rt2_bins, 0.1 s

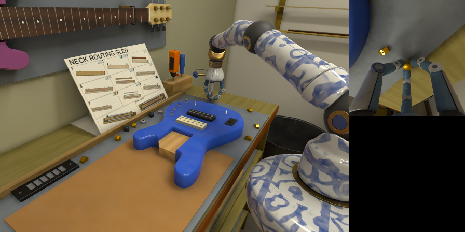R 553 -402 40, 0 0 -100, 21 -98 0, 15, tips 0 -14 146, 15 8 146, -14 8 146. Base. Camera 139 558 459, 49 -75 -45, -83 -56 3

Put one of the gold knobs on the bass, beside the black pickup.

0 129 131 137 128 128 128 254 128 128 128 128 128 128 128 128 128 128 128 128
